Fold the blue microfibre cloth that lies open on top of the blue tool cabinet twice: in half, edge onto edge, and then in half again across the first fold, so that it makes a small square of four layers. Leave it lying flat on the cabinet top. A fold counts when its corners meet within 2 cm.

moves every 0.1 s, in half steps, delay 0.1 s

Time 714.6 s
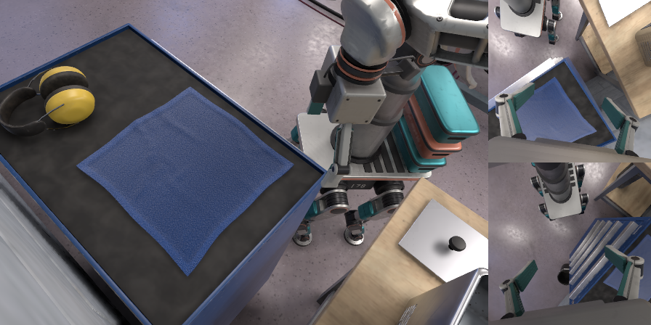C557 R554604442500600500504500400144e544546526 L544623340500600500504500400144e617539301

hold
E510499
E534498
E568495
E600493
E621491
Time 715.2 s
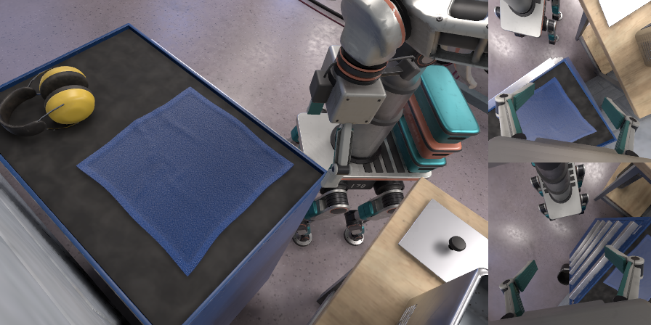C557 R554604443500600500504500400144e544546526 L544623340500600500504500400144e617539301

E624491
E609492
E578495
hold
hold
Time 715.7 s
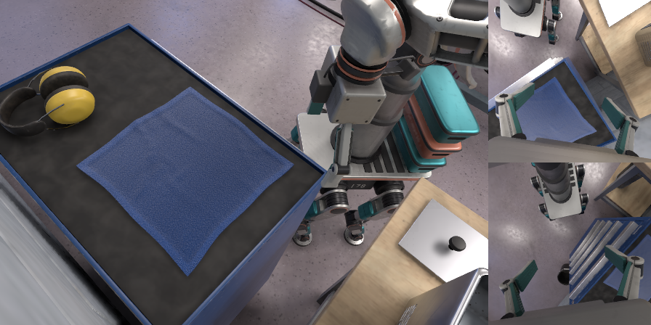C557 R554604443500600500504500400144e544546526 L544623340500600500504500400144e617539301

hold
hold
hold
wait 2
E491500
E467502
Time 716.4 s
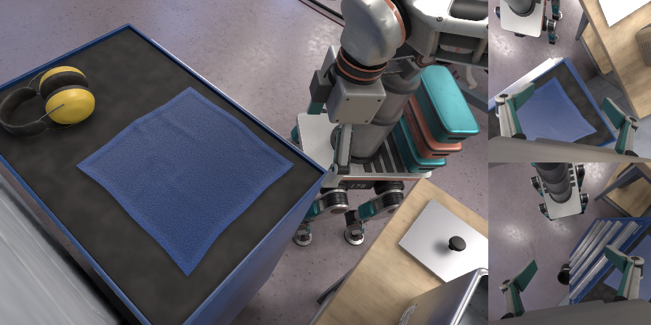C557 R554604443500600500504500400144e544546526 L544623340500600500504500400144e617539301

E436505
E409507
E400508
E413507
E443504
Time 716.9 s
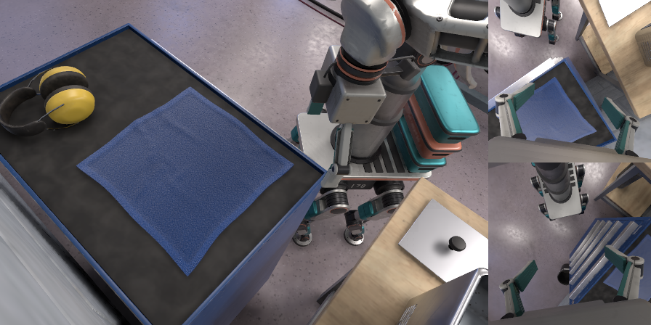C557 R554604443500600500504500400144e544546526 L544623340500600500504500400144e617539301

hold
hold
hold
hold
hold
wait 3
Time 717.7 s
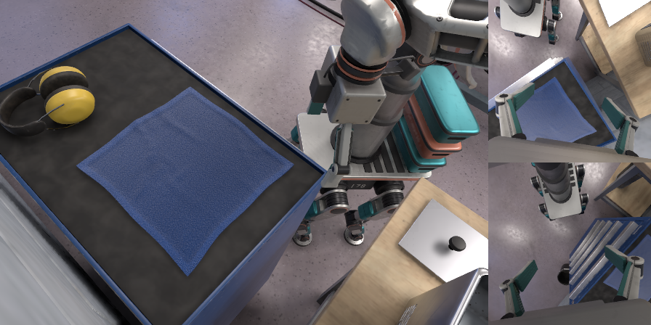C557 R554604443500600500504500400144e544546526 L544623340500600500504500400144e617539301

L501498496500498500500
L500498490
L500496483502494501500
L502494477502492504500
L503492472502490504500
L503492465502490504500
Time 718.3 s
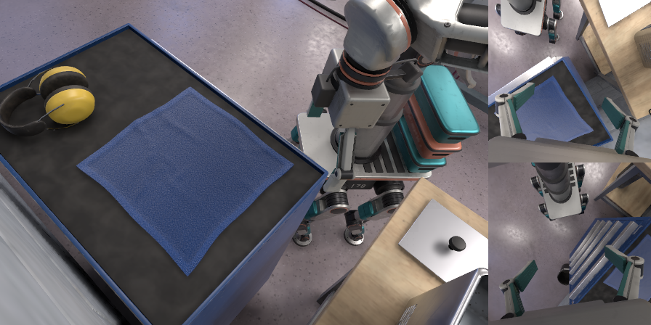C557 R554604443500600500504500400144e544546526 L544622337499600501507501400144e619540300

L504492461503488502500
L504492456505486503500
L507492453507486505500
L508494451507484505500
L509496450507484505500
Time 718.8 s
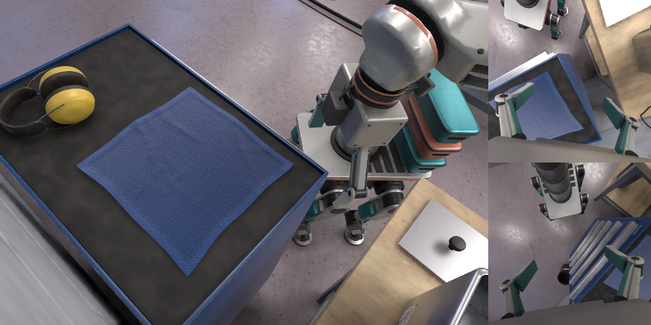C557 R554604443500600500504500400144e544546526 L545620330496600503515504401144e626545297

L509500450508484503500e538544478
L509504450510484503500e536552477
L511508451510484503500e535558476
L510512455512486504500e531560478
L508516459513488502500e525562479
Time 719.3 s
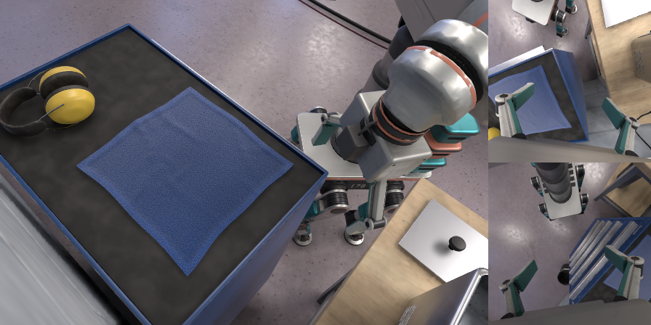C557 R554604442500600500504500400144e544546526 L547620320492599510526511404144e634554292

L504520466513490502500e520566480
L499524470514490500500e510570480
L497528476513492499500e501572481
L493530483513494499500e494570484
L487532491513498499500e486572485
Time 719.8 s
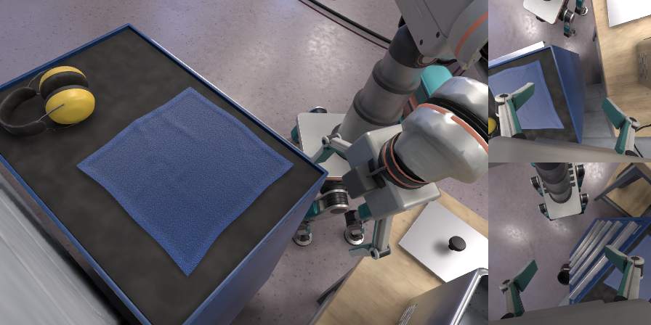C557 R554604442500600500504500400144e544546526 L548625312490597520533522408144e638568288

L482532497513500499500e475574487
L475530504511504498500e467570488
L470528511510506497500e457562491
L467526516507508497500e449552493
L463522518507510497500
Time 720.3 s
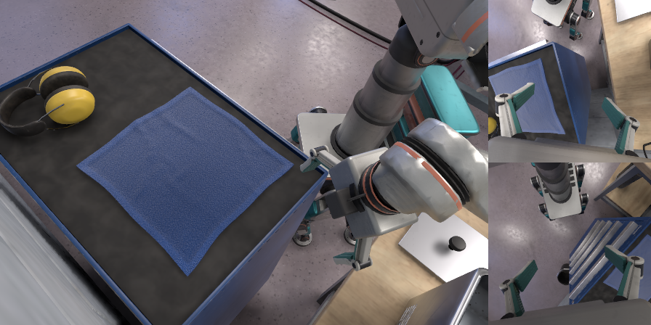C557 R554604442500600500504500400144e544546526 L544631312491595528533530410144e633582285

L460518521504512498500
Re500500500 L456512523501512498500e436534503
L454506526500514497500e432524505
Re499498502 L453500525497514498500e431510507
L453494525492516497500e430504509
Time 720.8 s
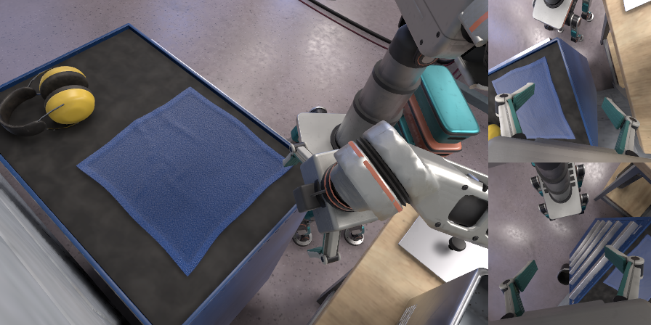C557 R554604442500600500504500400144e544546526 L536634316495595531526532409144e622590285

L452490522490516497500e431496510
L453484521488514499500e435490512
L456480517487514501500e439482513
Re502498501 L459476512486512500500e445476515
L461472509484512501500e448472517
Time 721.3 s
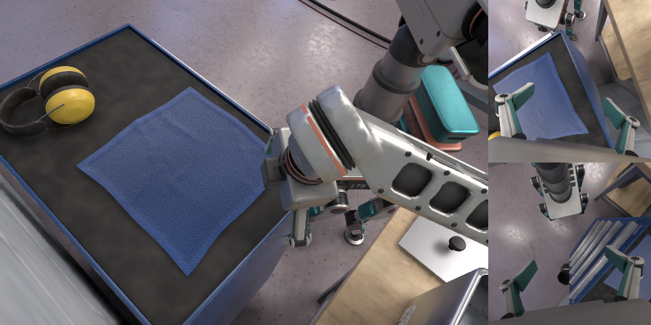C557 R554604443500600500504500400144e544546526 L526631321499597525516525404144e608589288

L464470506483510500500e453466518
L467466506483510500500e456464517
L469466502483508500500e464464516
L473464500484508501500e463464518
L475466497484506501500e472468515
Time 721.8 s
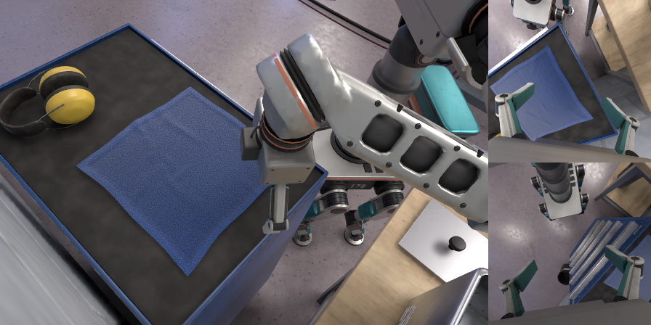C557 R554604443500600500504500400144e544545526 L520626322501599515510515402144e598583291

L478468496484506501500e478468514
L481468496486504502500e481466513
L485472497486504502500
L489474495489502502500
L491480496492502501500
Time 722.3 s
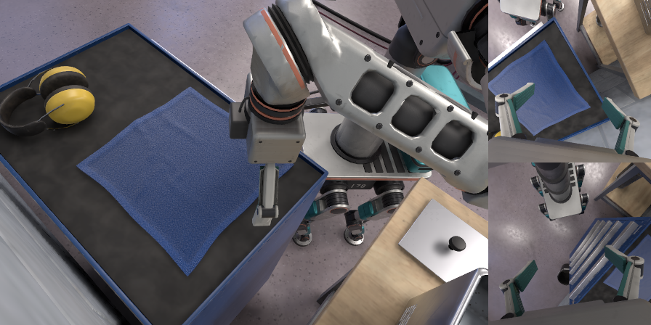C557 R554604443500600500504500400144e544546526 L515619321500600504506504400144e593576294

L492484497494502501500
L494490498
L497494498497500500500
hold
hold
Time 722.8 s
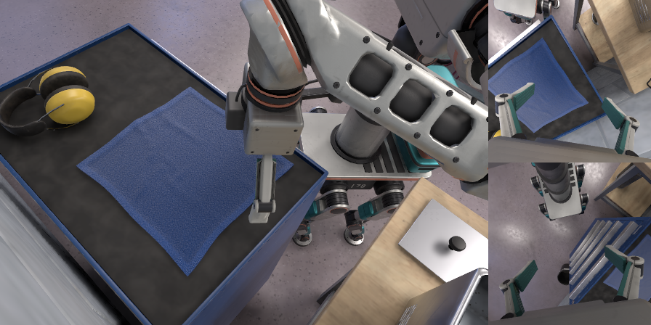C557 R554604443500600500504500400144e544546526 L514616320500600501505501400144e591574295

hold
L484516484500500500460
L467532467500500500460
L445550443498500499460
L431558428500500500460
L421566418500500500460
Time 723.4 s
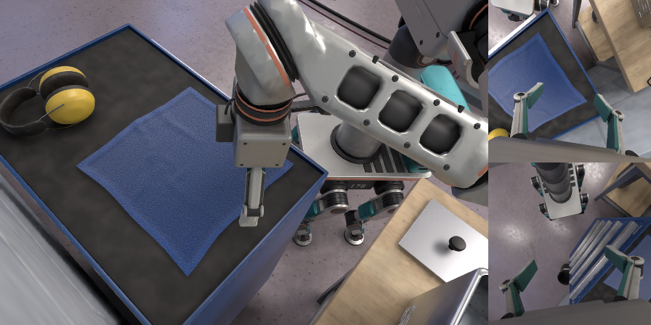C557 R554604443500600500504500400144e544546526 L510620316500600500505500400103e589576296

L417570413499500502460
L420578416499500502469
L429582424
L448582443
L465576463496500502500
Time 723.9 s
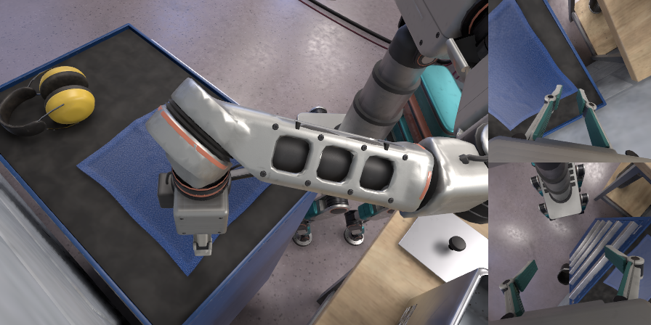C557 R554604442500600500504500400144e544546526 L495632302501600501505501400035e576582303

L482554480
Re499500502 Le499506502
hold
hold
hold
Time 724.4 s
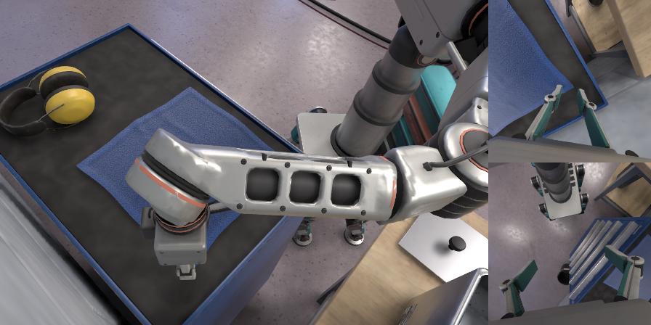C557 R554604442500600500504500400144e544546526 L489644295501600500505500400035e572586306

hold
L498528499500498500500
L498554499
L500570500
L500564500
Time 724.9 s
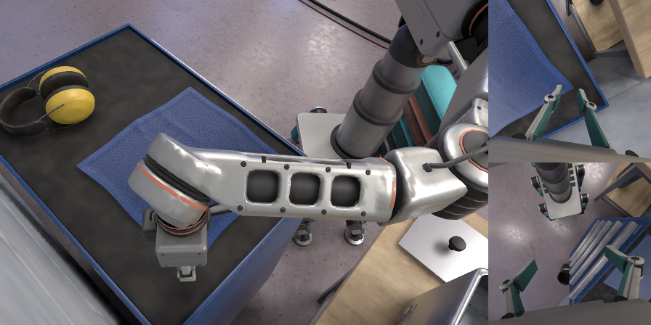C557 R554604443500600500504500400144e544546526 L489647295501600499506499400036e573587306

L500540500
L500520500
hold
L501510498500500500500
hold
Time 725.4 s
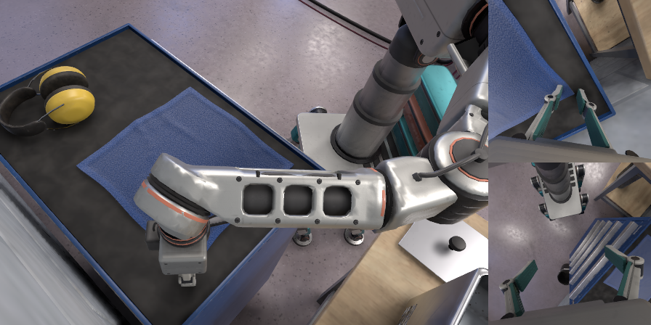C557 R555604443500600500504500400144e544546526 L489655295500600500506500400035e573590305

hold
hold
L501508498498500499464
hold
hold
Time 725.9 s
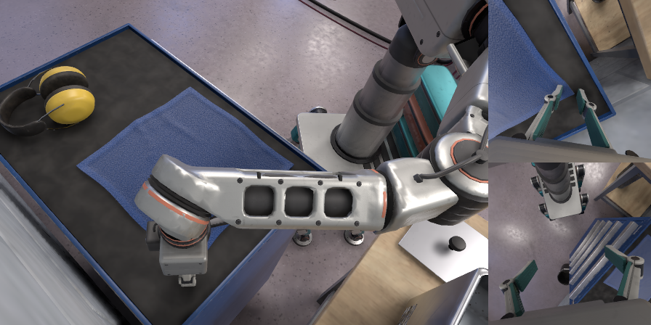C557 R554604443500600500504500400144e544546526 L489655295500600500506500400035e573591305

hold
hold
hold
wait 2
L514482515500512500500
L529458531500526500500
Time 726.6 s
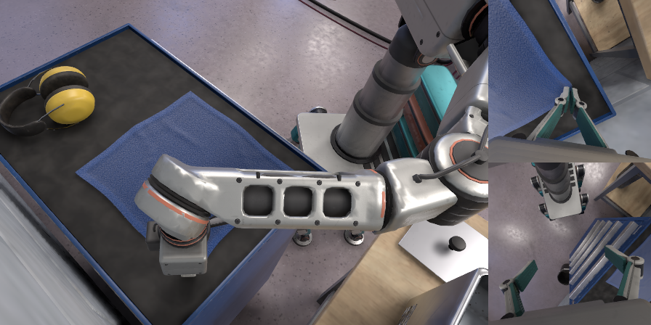C557 R554604443500600500504500400144e544546526 L489655295500600500506500400003e573591305

L547428551500542500500
L559406565501552498500
L568396573501558498500
L570392577501562498500
L572392578500562497500
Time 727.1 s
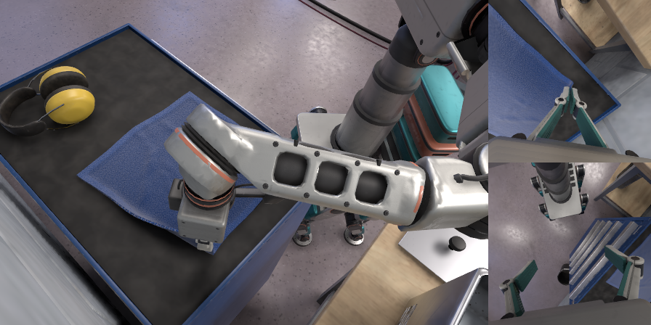C557 R554604443500600500504500400144e544546526 L498642305499600499480499402003e582586299

L572394578501564496500
L574408582501566496500
L577428585501568496500
L580458587501570498500
L582486588501572498500
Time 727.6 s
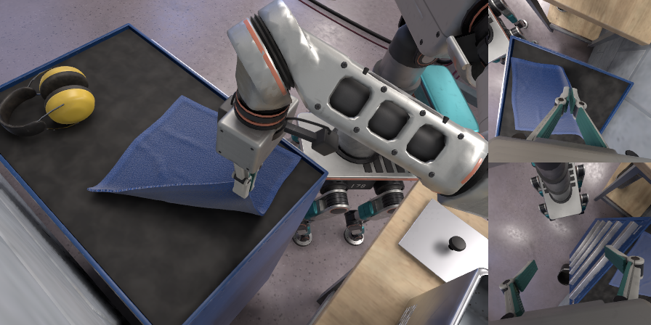C557 R554604443500600500504500400144e544546526 L512623321499600499440499420003e590580295

L581512590501572498500
L578530588501572496500
L569540579501564496500
L558544566502554497500
L539532542501534498500
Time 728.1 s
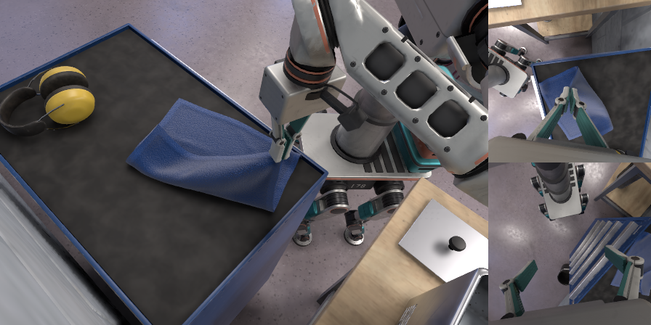C557 R554604443500600500504500400144e544546526 L528624338499600499410499457003e595581293

L521520522
hold
hold
hold
L500500500500502500500
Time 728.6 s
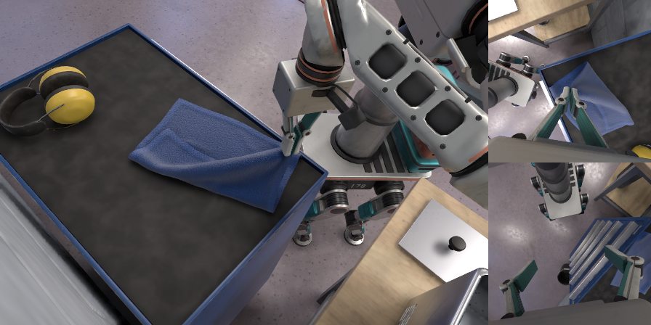C557 R554604443500600500504500400144e544546526 L533628344500600499404500471003e596583292

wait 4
L520506520
L541518542
L560544560500502500500
L565572567
L555594557
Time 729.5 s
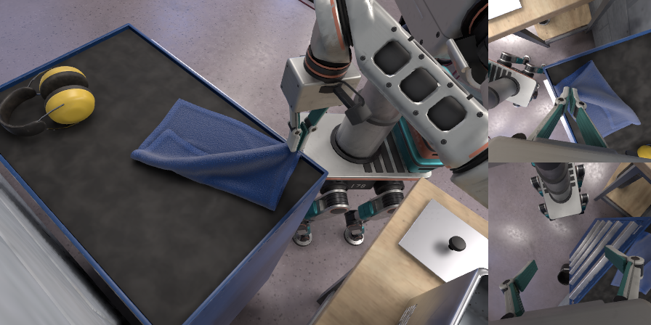C557 R554604443500600500504500400144e544546526 L538631349499600499404499472003e597584292

L543604543503502500500
L526592526
L514572515503502500533
L505542506
L503522502
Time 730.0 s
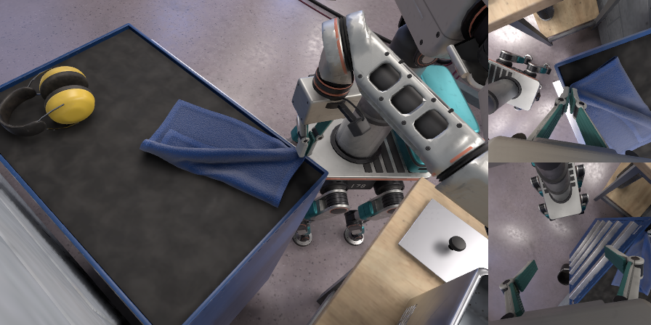C557 R554604442500600500504500400144e544546526 L546649357500600500404500472003e597590291

hold
hold
hold
hold
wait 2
L486472502500496500500
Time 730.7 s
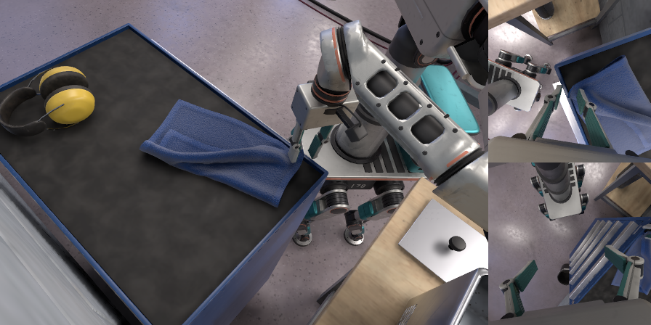C557 R554604443500600500504500400144e544546526 L546652357500600500404500473036e598591291

L467448506500488500500
L435432512500466500500
L408436515500444500500
L387448520500426500500e416456545
L374460521500418500500e410458554
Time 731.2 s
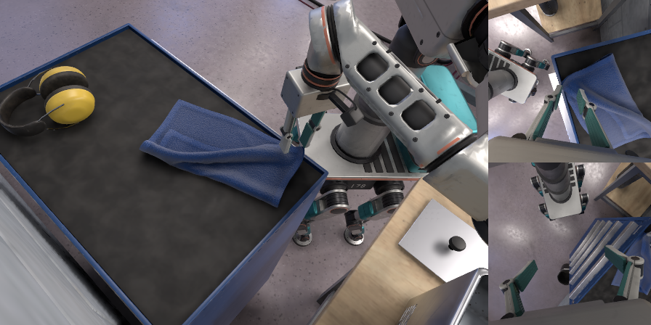C557 R554604443500600500504500400144e544546526 L538643359500600500409500459036e591588294

L369472522499416502500
L368480523499414502500
L367488525499414502500
L365496524499414502500
L365502524499414502500
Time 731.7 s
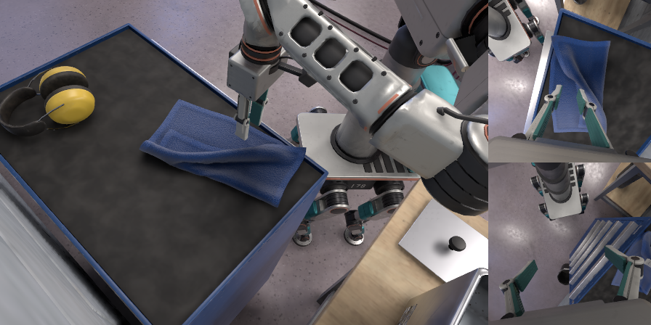C557 R554604442500600500504500400144e544546526 L512637363501600500446500416036e573580306

L365508524499414502500
L366516522499416504500
L370524523499418504500
L388534518499430504500
L412542516499446504500
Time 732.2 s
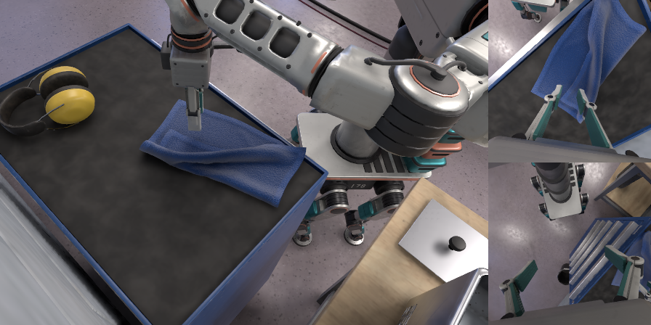C557 R554604443500600500504500400144e544546526 L485638368502600500502500400036e556577324

L444536509500468503500
hold
hold
hold
L500502500499500502500
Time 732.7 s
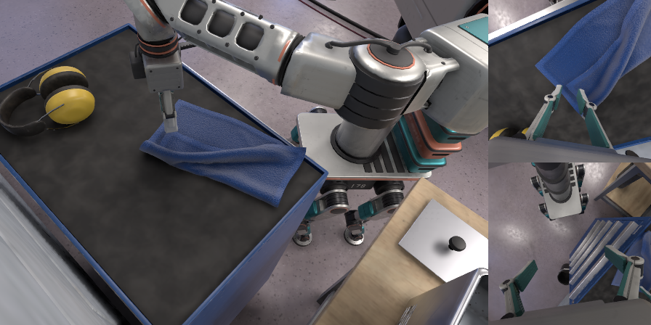C557 R554604442500600500504500400144e544546526 L474644370501600500526500404036e550580334

hold
hold
L500526500494500498500
L502550501490500497500
L502564501
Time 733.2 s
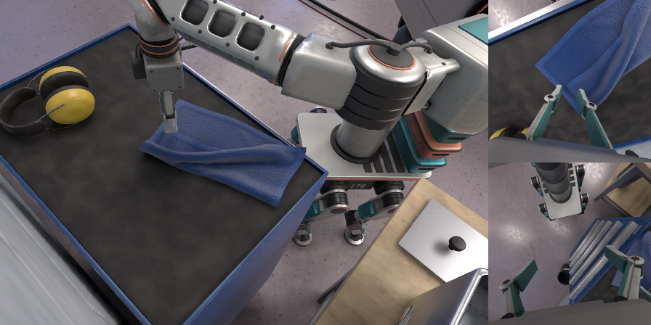C557 R554604443500600500504500400144e544546526 L474645370500600499527499404036e550580334

L502556501494500498500
L500536500
hold
hold
L500504500
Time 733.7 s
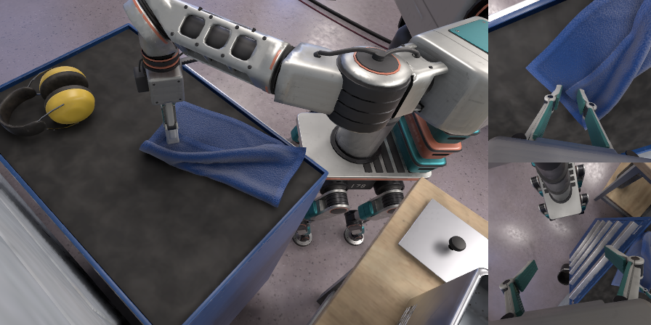C557 R554604442500600500504500400144e544546526 L474654370502600495527494404036e548584336

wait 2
L500504500500500500490
L500504500500500500490
L500504500500500500490
hold
L500504500500500500490
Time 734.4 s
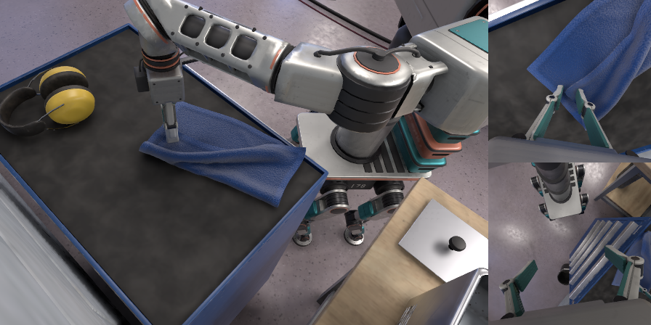C557 R554604443500600500504500400144e544546526 L474654370502600494527494404026e548584336

L500502500500500500490
L500502500500500500492
L500502500500500500492
L500502500500500500492
hold
hold
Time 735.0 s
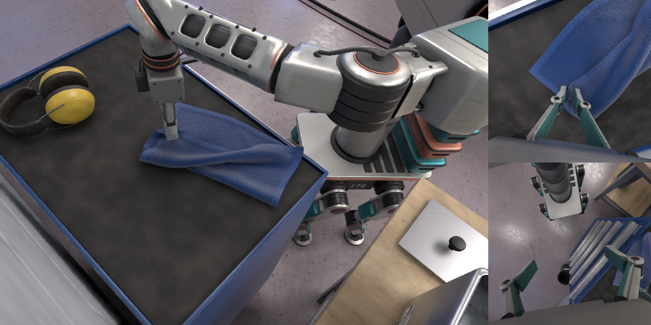C557 R554604443500600500504500400144e544546526 L474654370502600494527494404016e548584336

hold
hold
hold
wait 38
L503474512503500500500
L507446525
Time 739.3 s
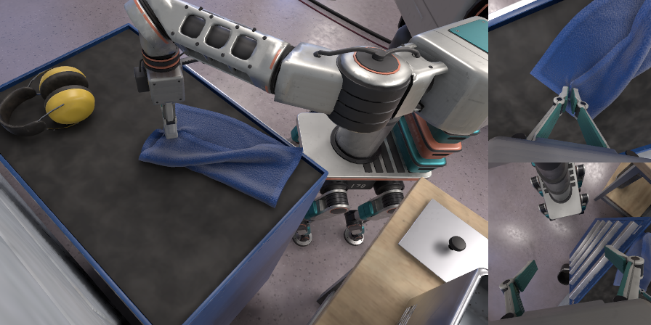C557 R554604443500600500504500400144e544546526 L474654370502600494527494404008e548584336

L510424534
L512422535502498501500
L510444524502498501500
hold
hold
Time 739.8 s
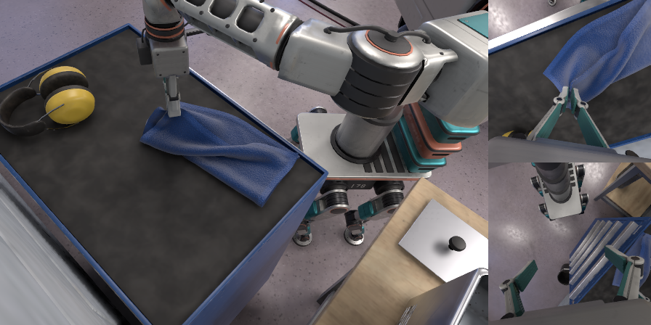C557 R554604443500600500504500400144e544546526 L476642376501600496527496404008e549578337

hold
hold
hold
L492514484
L483528468498498499500
L477550454
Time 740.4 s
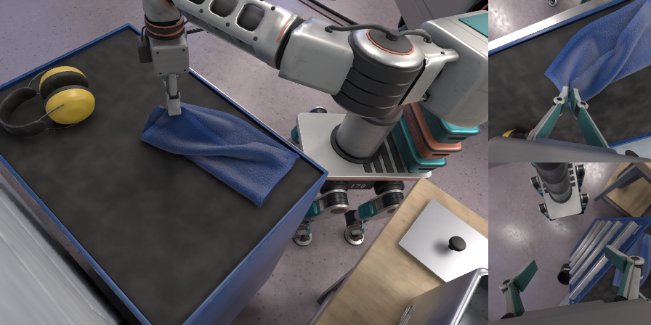C557 R554604443500600500504500400144e544546526 L475642375501600496527496404008e549577337

L473564451498496499500
L478564459
L484554471497498500500
L491534489
L494518501499498502509
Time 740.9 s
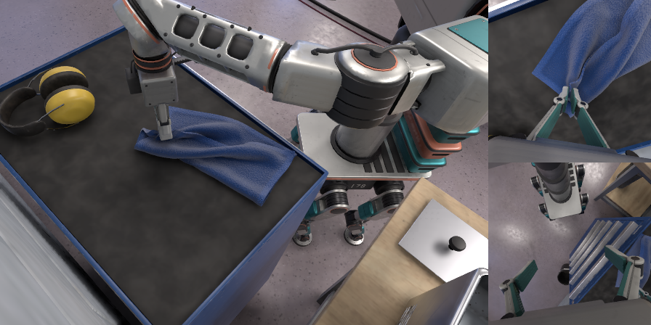C557 R554604442500600500504500400144e544546526 L471652367502600495529495404008e547584338

L496512509
L493512513500500500518
L493510513
L496510512498500499511
L497510510
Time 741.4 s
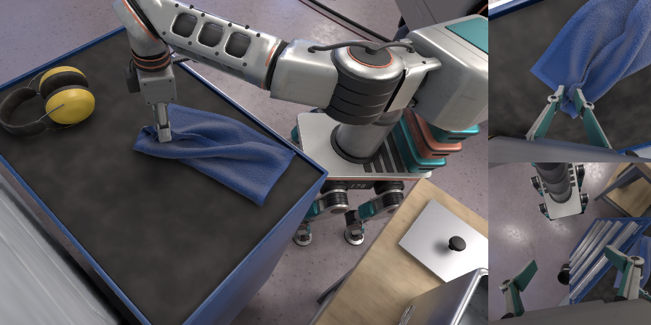C557 R555604443500600500504500400144e544546526 L470653369502600495530494405030e547585340

hold
hold
hold
hold
L503488507502500501500
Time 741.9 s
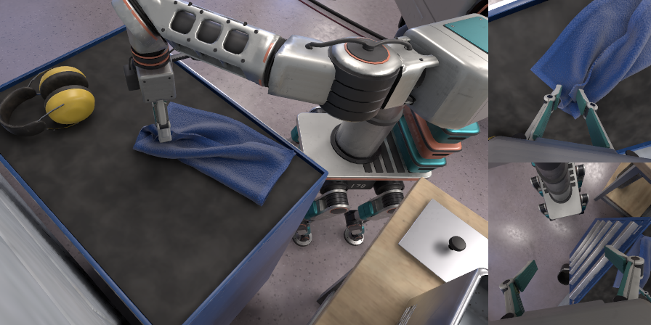C557 R554604443500600500504500400144e544546526 L470653370502600494530493405037e546585341

L508466516504500501500
L519452536506500502500
L528450557508500503500
L532464569508500503500
L527484566509500501500
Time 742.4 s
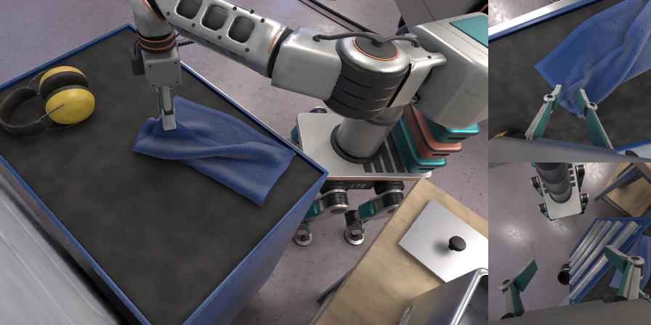C557 R554604442500600500504500400144e544546526 L473646376501600497530497405038e547581340

L515498548
hold
hold
hold
hold
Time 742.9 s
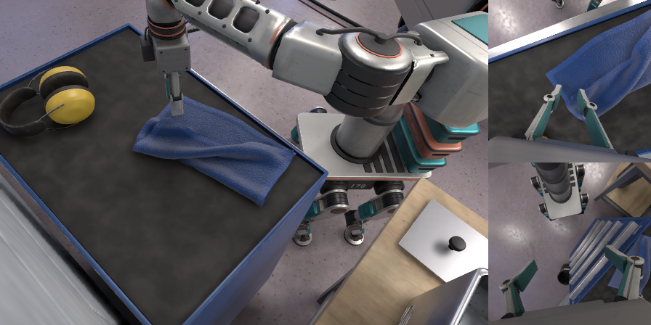C557 R554604443500600500504500400144e544546526 L475645383500600500530500405038e547580339

hold
L488506482496506499497
L476516465491512499500
L469532458490514497500
L471544462491514499500
L481546474494510498500
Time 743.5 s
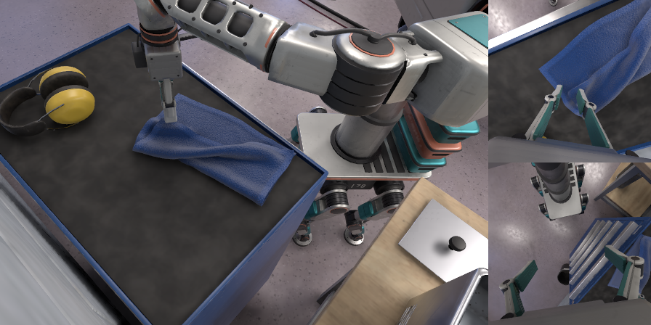C557 R554604442500600500504500400144e544546526 L472648378501600496524496403035e546582342

L490540486
L496524495
L498514499
L499506502
L499506504500500500512
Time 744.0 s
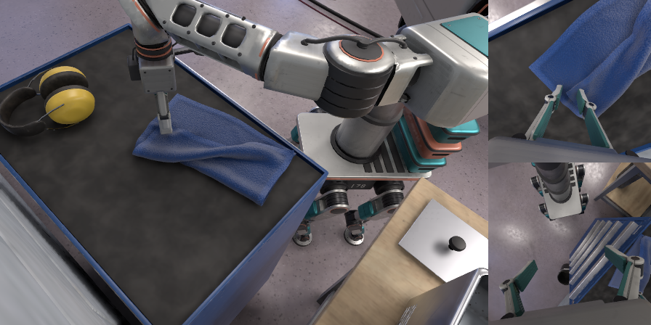C557 R554604443500600500504500400144e544546526 L470654376502600494521494402035e545586344

L498506506
L497506508
L498506506
hold
L500504500504500501500
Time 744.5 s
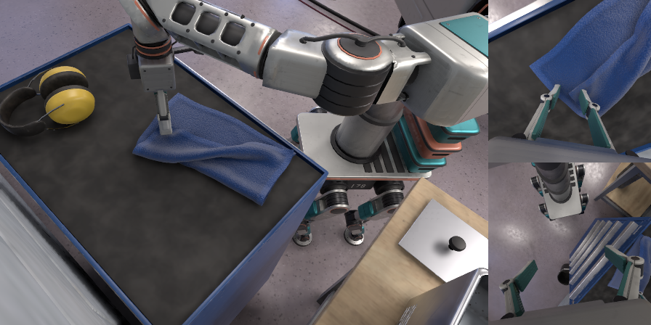C557 R554604443500600500504500400144e544546526 L470654377502600493521493402046e544586345

L500502500506500502500
hold
hold
hold
L500502497500500500500
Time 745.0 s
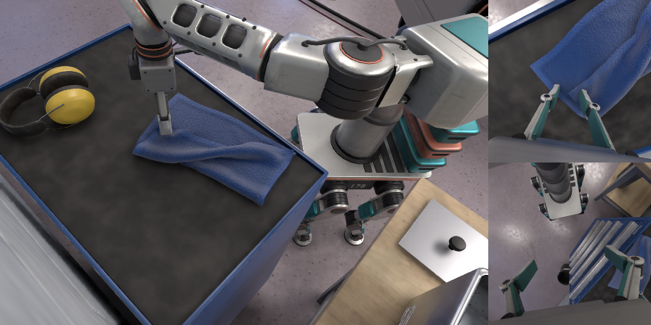C557 R554604443500600500504500400144e544546526 L470654377501600496521496402047e545586343

L502502494498500499490
L503502490496500499500
L502502487496500499490
L503502485496500499490
L503500485496498499490
L504500488498498499490
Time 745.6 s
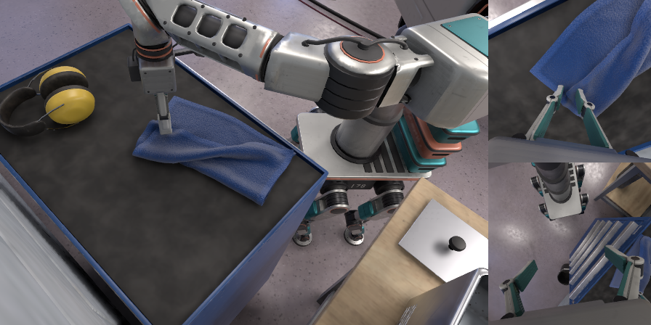C557 R554604443500600500504500400144e544546526 L470654375502600493521493402027e545585343

L503500490
hold
hold
hold
L501500498500500500493
